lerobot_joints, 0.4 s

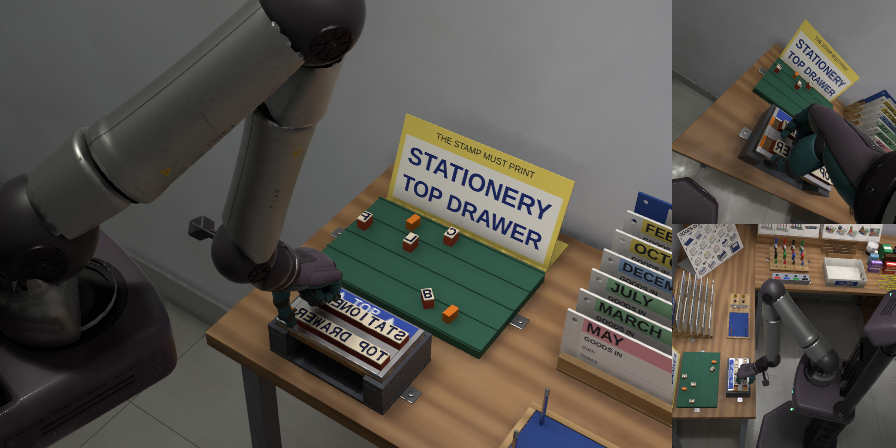R joints 24 56 14 137 -11 -44 -23, 380 10 69, 0 1 -100, 97 23 0, 18, tips 15 23 124, 15 70 125, 6 43 71, -10 40 65, -22 40 58. Torso joints 817. Base. Camera -167 -778 1087, 46 59 -67, 77 -63 -3
{"j1.pos": 24.3, "j2.pos": 55.7, "j3.pos": 14.0, "j4.pos": 137.2, "j5.pos": -11.4, "j6.pos": -44.5, "j7.pos": -22.5, "grip.pos": 19, "thumb_x.pos": 14.8, "thumb_y.pos": 23.2, "thumb_z.pos": 124.1, "index_x.pos": 14.9, "index_y.pos": 70.4, "index_z.pos": 125.0, "middle_x.pos": 6.4, "middle_y.pos": 42.8, "middle_z.pos": 71.4, "ring_x.pos": -9.9, "ring_y.pos": 40.1, "ring_z.pos": 65.1, "little_x.pos": -21.7, "little_y.pos": 39.6, "little_z.pos": 58.2, "t1.pos": 817.2, "forward.pos": 0.0, "left.pos": 0.0, "turn_left.pos": 0.0}

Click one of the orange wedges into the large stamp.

{"j1.pos": 23.3, "j2.pos": 50.5, "j3.pos": 15.6, "j4.pos": 136.6, "j5.pos": -9.2, "j6.pos": -39.2, "j7.pos": -21.0, "grip.pos": 19, "thumb_x.pos": 15.0, "thumb_y.pos": 23.1, "thumb_z.pos": 124.2, "index_x.pos": 14.8, "index_y.pos": 70.1, "index_z.pos": 124.9, "middle_x.pos": 6.3, "middle_y.pos": 43.8, "middle_z.pos": 74.3, "ring_x.pos": -9.9, "ring_y.pos": 40.2, "ring_z.pos": 66.4, "little_x.pos": -21.4, "little_y.pos": 39.2, "little_z.pos": 59.4, "t1.pos": 817.2, "forward.pos": 0.0, "left.pos": 0.1, "turn_left.pos": 0.0}
